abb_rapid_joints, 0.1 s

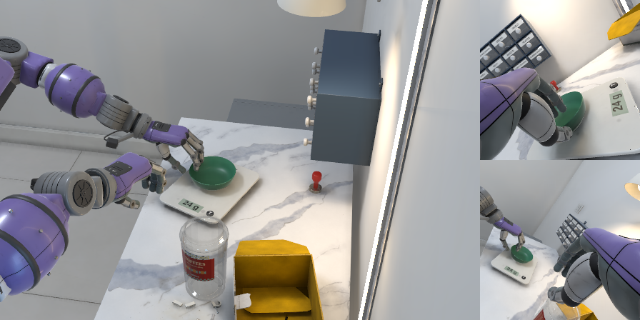R joints 151 33 -95 110 93 -31 21, 500 106 262, 17 38 -91, 36 83 42, 26, tips 15 26 124, 21 67 125, 4 67 125, -12 68 121. L joints 113 104 -94 118 32 -15 58, 503 445 64, 45 -1 -89, -89 2 -45, 24, tips 15 -27 124, 21 -67 126, 4 -66 125, -13 -67 122. Torso joints 251. Camera 806 -717 1000, -12 79 -61, 99 16 1
T_ROB_R: MoveAbsJ [150.8,32.6,-94.6,110.4,93.3,-30.9,20.7], vmax, fine, tool0;
T_ROB_R: g_MoveTo 25.7;
T_ROB_R: Set_thumb [15.1,26.5,124.3];
T_ROB_R: Set_index [21.2,67.2,125.5];
T_ROB_R: Set_middle [4.0,67.2,125.5];
T_ROB_R: Set_ring [-12.5,67.7,121.3];
T_ROB_L: MoveAbsJ [112.7,104.2,-94.1,117.7,31.7,-14.9,57.8], vmax, fine, tool0;
T_ROB_L: g_MoveTo 24.0;
T_ROB_L: Set_thumb [15.0,-27.4,124.3];
T_ROB_L: Set_index [21.3,-66.5,125.5];
T_ROB_L: Set_middle [3.9,-66.2,124.9];
T_ROB_L: Set_ring [-12.9,-66.7,121.5];
Set_torso [251.1];

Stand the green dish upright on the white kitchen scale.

T_ROB_R: Set_thumb [15.2,26.4,124.3];
T_ROB_R: Set_index [21.2,67.3,125.5];
T_ROB_R: Set_middle [4.0,67.4,125.5];
T_ROB_L: MoveAbsJ [99.1,107.9,-78.5,117.0,48.8,-12.0,45.1], vmax, fine, tool0;
T_ROB_L: g_MoveTo 24.3;
T_ROB_L: Set_thumb [15.2,-27.6,125.0];
T_ROB_L: Set_index [21.2,-66.6,125.5];
T_ROB_L: Set_ring [-12.8,-67.5,121.6];
